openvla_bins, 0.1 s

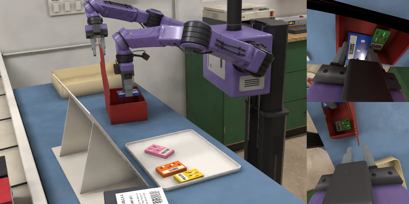R -238 -217 1732, 14 99 -8, -98 12 -18, 29. L -104 -43 1582, 5 94 33, -23 -31 92, 53. Base. Camera 1481, -5 -94 -34

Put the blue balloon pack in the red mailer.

128 128 128 128 128 128 80 129 146 135 128 128 128 118 128 128 128
